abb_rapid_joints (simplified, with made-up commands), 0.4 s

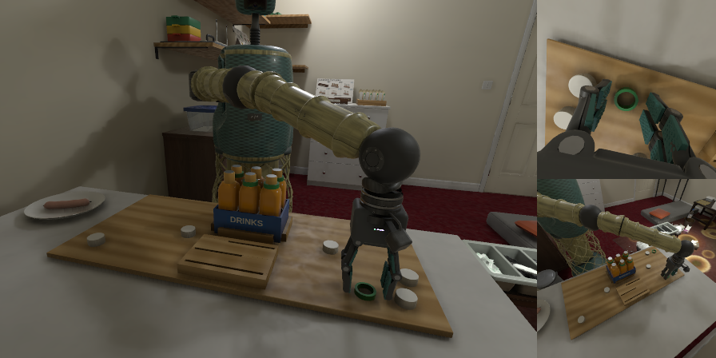R joints 94 -18 39 23 -39 -76 50, 970 193 46, 0 0 -100, -30 -95 0, 56. Torso joints 557. Camera 1374 -22 373, -95 7 -32, 7 100 3
MoveAbsJ [93.7,-18.0,39.2,22.5,-39.0,-75.9,49.6], v10, fine, tool0;
g_MoveTo 56.2;
Set_torso [557.3];

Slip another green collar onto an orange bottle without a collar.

MoveAbsJ [92.5,-18.3,38.7,21.4,-39.1,-75.5,49.2], v40, fine, tool0;
